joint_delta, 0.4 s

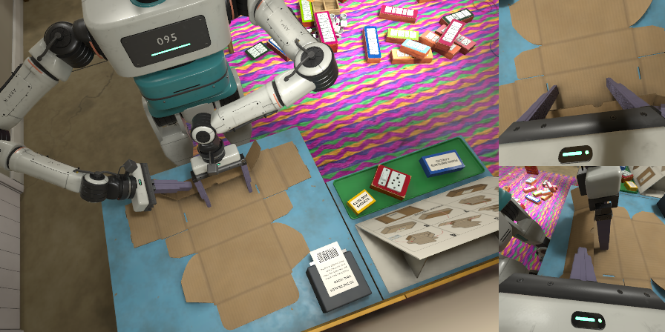R joints 65 63 -90 114 -65 42 -64, 369 -93 41, -4 75 -66, 100 4 -1, 0. L joints 92 14 -111 109 -116 74 -76, 428 19 18, 33 1 -94, 3 -100 0, 120. Torso joints 340. Base. Camera 811 48 917, -45 6 -89, 30 95 -9

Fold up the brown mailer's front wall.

R502498495493484493510501 L490502493494501488489501 T499 B500500500
